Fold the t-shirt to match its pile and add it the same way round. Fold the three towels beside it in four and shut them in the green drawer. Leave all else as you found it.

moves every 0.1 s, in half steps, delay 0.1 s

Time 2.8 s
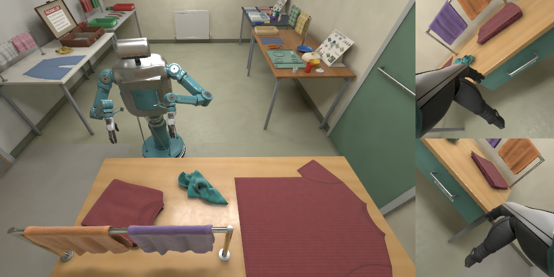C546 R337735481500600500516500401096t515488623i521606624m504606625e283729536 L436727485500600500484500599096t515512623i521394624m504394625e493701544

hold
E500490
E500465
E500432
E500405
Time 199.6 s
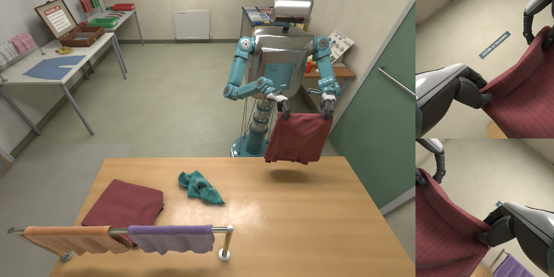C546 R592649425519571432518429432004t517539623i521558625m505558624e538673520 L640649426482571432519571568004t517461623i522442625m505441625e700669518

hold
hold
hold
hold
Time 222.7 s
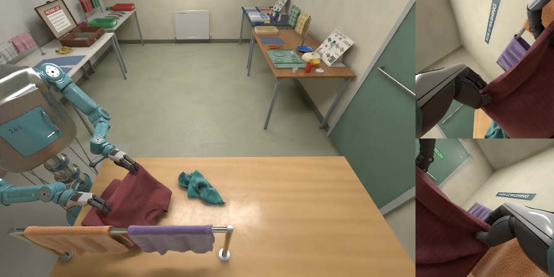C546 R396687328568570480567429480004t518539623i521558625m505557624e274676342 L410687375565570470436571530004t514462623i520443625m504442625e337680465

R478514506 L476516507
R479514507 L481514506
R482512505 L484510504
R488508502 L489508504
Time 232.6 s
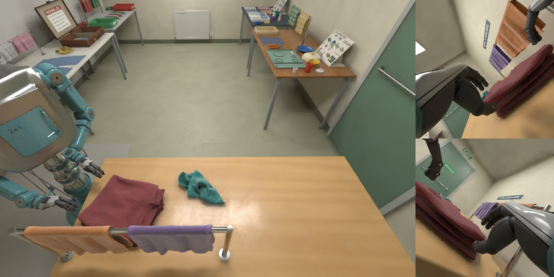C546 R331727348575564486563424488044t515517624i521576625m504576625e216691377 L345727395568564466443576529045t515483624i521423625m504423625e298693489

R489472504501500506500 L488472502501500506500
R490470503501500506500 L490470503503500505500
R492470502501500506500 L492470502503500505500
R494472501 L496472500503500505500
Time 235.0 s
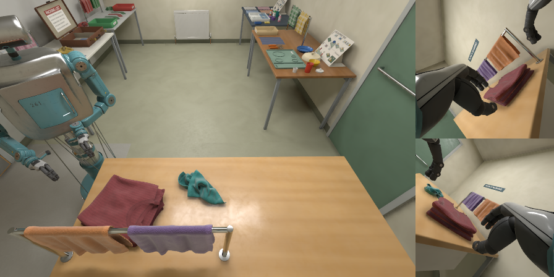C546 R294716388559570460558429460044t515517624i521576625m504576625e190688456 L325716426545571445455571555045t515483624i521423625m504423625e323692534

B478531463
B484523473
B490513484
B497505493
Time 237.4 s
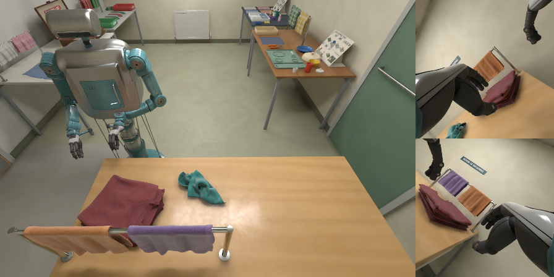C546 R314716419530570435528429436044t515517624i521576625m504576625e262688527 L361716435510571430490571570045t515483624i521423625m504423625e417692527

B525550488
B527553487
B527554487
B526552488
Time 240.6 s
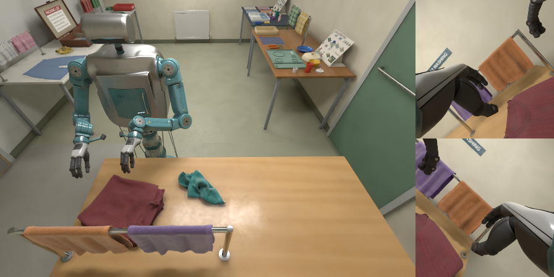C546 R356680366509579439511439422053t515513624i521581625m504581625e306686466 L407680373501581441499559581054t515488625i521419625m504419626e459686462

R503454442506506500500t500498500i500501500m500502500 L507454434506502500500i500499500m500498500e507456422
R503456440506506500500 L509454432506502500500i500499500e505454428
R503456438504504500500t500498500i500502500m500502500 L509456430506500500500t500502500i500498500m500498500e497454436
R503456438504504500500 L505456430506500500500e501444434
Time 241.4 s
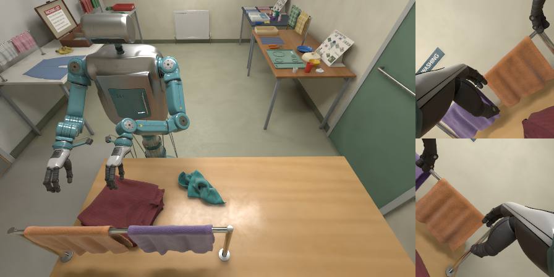C546 R358661339504584445505445417060t515509624i521584625m504585625e315669437 L410661342501586450499550586060t515491625i521415625m504415625e459662433

R501462434504504500500t500498500i500502500m500502500e505430444 L501462428504500500500i500498500e475442458
R503462434504504500500e515432448 L501462426504500500500i500499500m500499500
R501464432504504500500e529436454 L503464426506500500500t501502500i500498500m500498500
R503468436504504500500i500501500m500501500e534438462 L503468430506500500500i500499500
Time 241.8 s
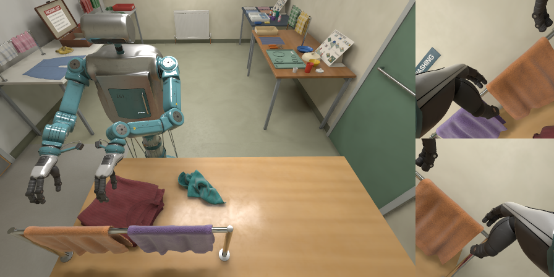C546 R358654327502585448503448415063t515508624i521586625m504586625e317658429 L410654328501588453499547588063t515492625i521414625m504414625e454652426

R503472444502504500500t500499500i500501500 L501474436504500500500
R503478456502502500500 L501480450502502500500t500501500
R500486466502502500500 L500486464
R500492482 L500492482500500500500
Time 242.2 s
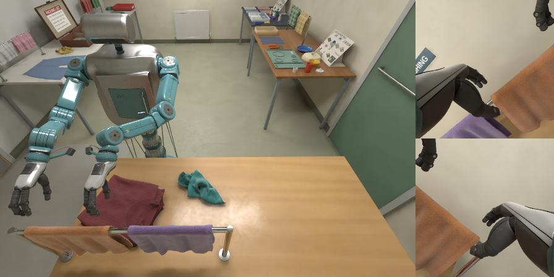C546 R358649315501587450501450413065t515507624i521587625m504587625e324645422 L411649316500590456499544590066t515493625i521413625m504413625e446638421

L500498494
R500500500
hold
L500500500
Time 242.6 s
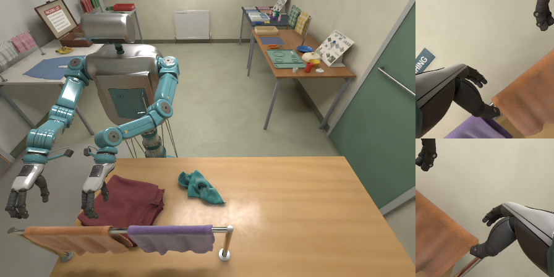C546 R358648314501587450501450413065t515507624i521587625m504587625e326642420 L411648315500590456499544590066t515494625i521413625m504413625e444635420

R500498500
Re500504498 L500498500e500504498
R500498500e498508496 Le500508496
Re498512494 Le500512494
Re498514492 Le502514494
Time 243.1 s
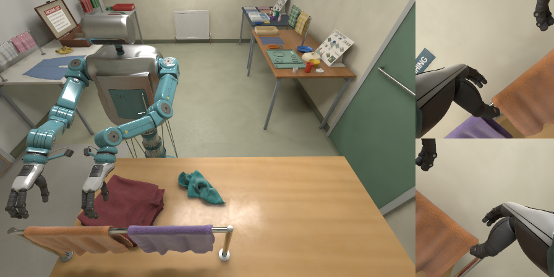C546 R358648314501587450501450413065t515507624i521587625m504587625e326643420 L411648315500590456499544590066t515494625i521413625m504413625e444636420

R500498500e498518490 Le502516492
Re500520490 L500496500e502518490
Re500522488 Le502520490
Re500522488 Le502522488
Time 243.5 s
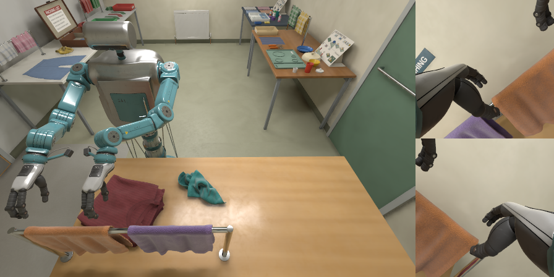C546 R358648314501587450501450413065t515507624i521587625m504587625e325648418 L411648315500590456499544590066t515494625i521413625m504413625e444640417

Re498522486 Le500524488
Re498524486 Le500522488
Re500524486 Le500522488
Re502522486 Le500522488
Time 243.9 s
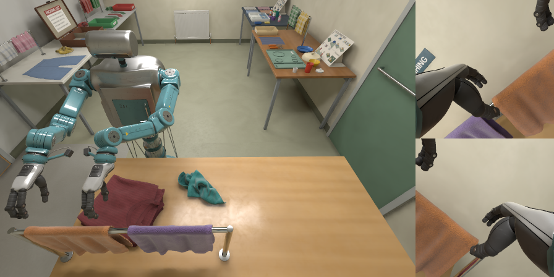C546 R358648314501587450501450413065t515507624i521587625m504587625e325653415 L411648314500590456499544590066t515494625i521413625m504413625e445646415

Re500522486 Le500520488
Re500520486 Le500520488
Re500520486 L500500500e500520488
Re502520486 Le498520488
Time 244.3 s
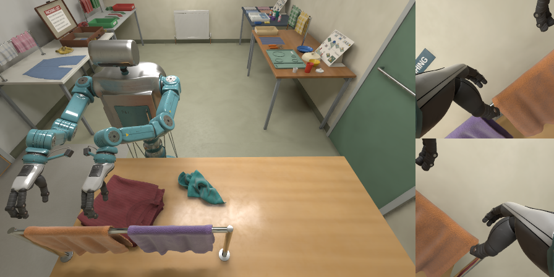C546 R358648314501587450501450413065t515507624i521587625m504587625e325658411 L411648314500590456499544590066t515494625i521413625m504413625e445650412

Re502520486 Le498520488
R500502500e502518486 L500500500e498516490
Re500514490 Le498512492
Re500510492 Le498510494
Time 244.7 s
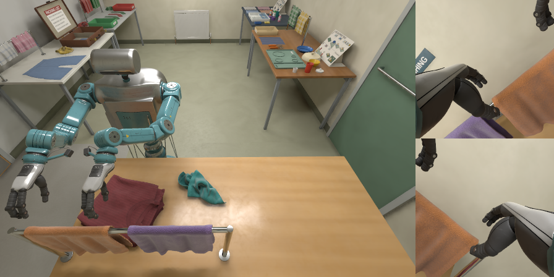C546 R358648314501587450501450413065t515507624i521587625m504587625e326661409 L411648314500590456499544590066t515494625i521413625m504413625e444653410

Re500508494 L498502500e498508494
R500502500 Le500506496
hold
hold
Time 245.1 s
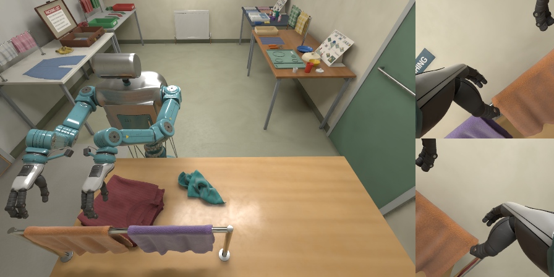C546 R358648314501587450501450413065t515507624i521587625m504587625e326663408 L410648314500590456499544590066t515494625i521413625m504413625e444655409

Lm500501500
R500508496 L502506496t500499500
R500512490t500502500i500499500 L502512490t500498500i500502500m500502500
R500516486i500498500m500498500 L500516484t500497500i500503500
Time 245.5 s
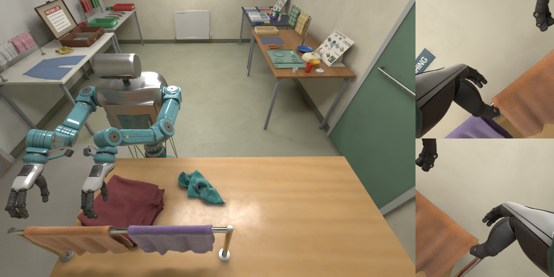C546 R358649314501587450501450413065t515507624i521587625m504587625e326663408 L411648314500590456499544590066t515494625i521413625m504413625e444655409

R500520486t500503500i500497500m500497500 L498520482t500499500i500502500m500502500
R498524484t500505500m500499500 L500522480t500498500i500502500
R498526482t501509500i500495500m500498500 L502526478t500492500i500505500m500503500
R500526480t500501500i500499500m500499500 L500526478t500497500i500503500m500503500
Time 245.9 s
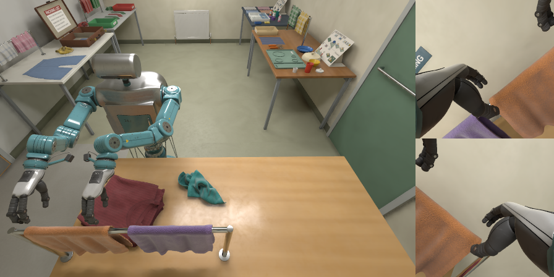C546 R358653310501587450501450413059t515511624i521584625m504585625e327664408 L411653310500590456499544590061t515491625i521416625m504415625e442655409

R500528482t500505500i500495500m500497500 L498526482t500495500i500504500e496492498
R500528482t500499500i500498500m500498500 L500526484t499500500i500501500m500502500e502492498
R500526482t500502500m500499500 L502528484t500497500i500503500e500494498
R502524484t500508500i500495500m500497500 L500528484t500490499i500507499m500504499e496494500
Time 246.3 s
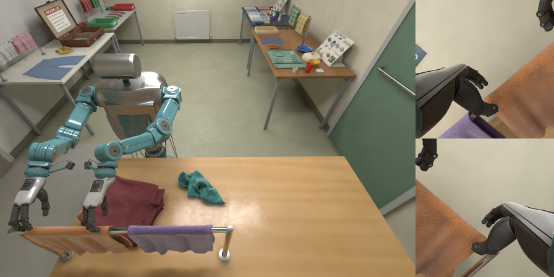C546 R358659307501587450501450413052t515515624i521580625m504583625e328665408 L411658306500590456499544590053t515486625i521420625m504418625e442653409

R500524488t500502500i500497500m500495500 L500524488t500497500i500503500m500504500e496498498
R498520490 L500520492t500496500i500503500m500503500e498500498
R500516492t500502500i500498500m500498500 L500516494t500503500i500498500e500498498
Rt500499500i500501500m500499500 Li500499500e500500500
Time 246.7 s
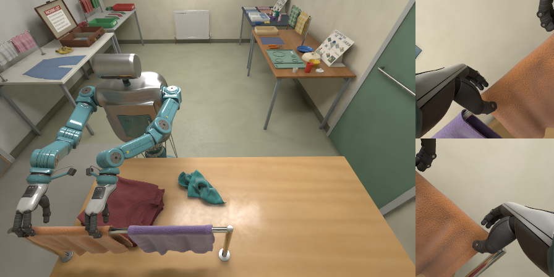C546 R358663304501587450501450413045t515518624i521577625m504579625e329666408 L411663304500590456499544590044t515481624i521424625m504422625e441653409

Rt500499500i500501500 L500502500
R500500500i500501500
L500502500
hold
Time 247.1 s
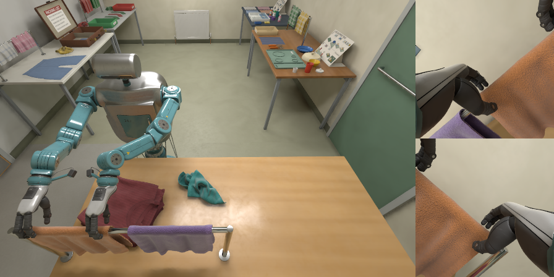C546 R358664303501587450501450413045t515517624i521577625m504578625e329666408 L411664303500590456499544590046t515483624i521423625m504422625e441653409

Rt500502500i500498500m500497500 Lt500497500i500502500m500503500
Ri500499500m500499500 Lt500498500i500501500m500501500
Rt500506500i500496500m500498500 Lt500494500i500504500m500502500
Rt500503500m500497500 Lt500497500m500503500
Rt500504500m500498500 Lt500496500m500502500
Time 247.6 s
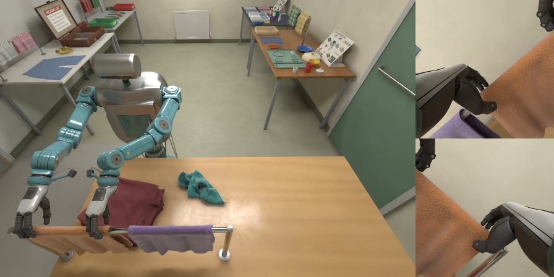C546 R358664303501587450501450413039t515521624i521574625m504575625e329666408 L411664303500590456499544590039t515479624i521426625m504425625e441653409

Rt500500501 Lt499500500m500502500
Rt500502500i500499500 Lt500497500i500502500
Rt500506499i500495500m500498500 Lt500493499i500505500m500502500
Rt500504500i500496500m500495500 Lt500496500i500504500m500505500
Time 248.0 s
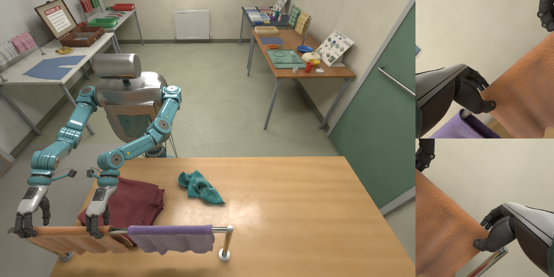C546 R358664303501587450501450413035t515523624i521572625m504574625e329666408 L411664303500590456499544590034t515476624i521429625m504427625e441653409

Ri500496500 Li500503500m500505500
Rt500499500i500499500m499500500 Lt500498500m500501500
Rt500505499i500495499m500499499 Lt500501500m500502500
Rt500502500i500497500m500497500 Lt500497500i500502500
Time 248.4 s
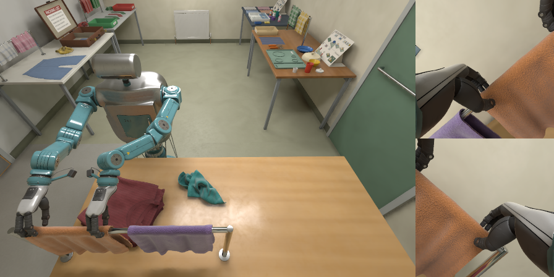C546 R358664303501587450501450413030t515525624i521570625m504571625e329666408 L411664303500590456499544590028t515473624i521431625m504430625e441653409

Rt500503500i500495500m500495500 Lt500499500
Rt500502500i500495500 Lt500496500i500505500m500505500
Ri500494500m500495500 Lt499500500i500501500m500501500
Ri500496499m500498499 Lt500495499i500505499m500503499
Rt500506499i499493498m500497499 Lt501490498i500508498m500505498
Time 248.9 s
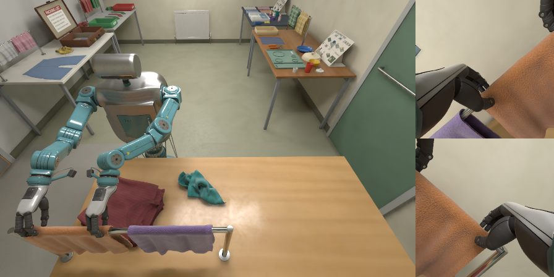C546 R358664303501586450501450414024t516529624i521568626m504568626e329665408 L411664303500590456499544590025t515471624i521432626m504432626e441653409

Rt501511497i499490497m500495498 Lt501488497i500510498m500506498
Rt501511497i499489497m500494498
Lt501491497m500506498
L500502500502500500500t501491497i499510497
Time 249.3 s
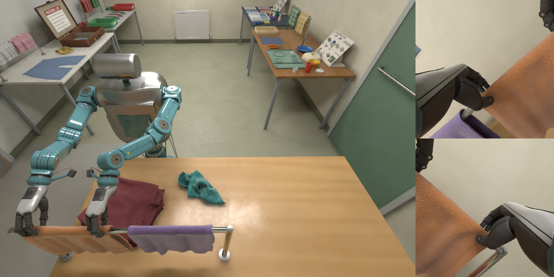C546 R358664303501586450501450414017t516534623i521566625m504567625e329665408 L411664303500590456499544590019t515467623i522433626m504433625e441653409

hold
Rt500505499
hold
hold
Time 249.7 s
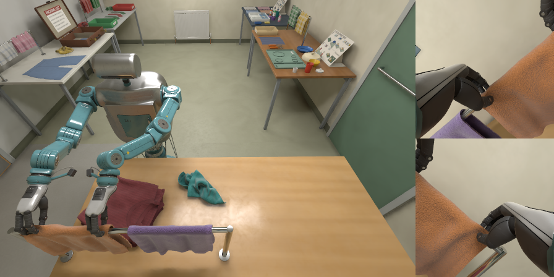C546 R358663303501586449501449414011t516538622i521564625m504564624e329665408 L411664303500590456499544590018t516466623i521434625m504433625e440652409

Ri500492498m500497499
hold
Rt500505499
R498512498502500502500m501497500
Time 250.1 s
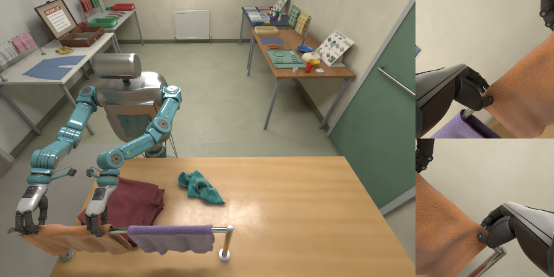C546 R358663304501586449501449414009t516539622i521563624m504564624e329665408 L411664303500590456499544590017t516466623i521434625m504433625e440652409

hold
Ri500493499m500497500
Rt500505498i500492498
Rm500496499
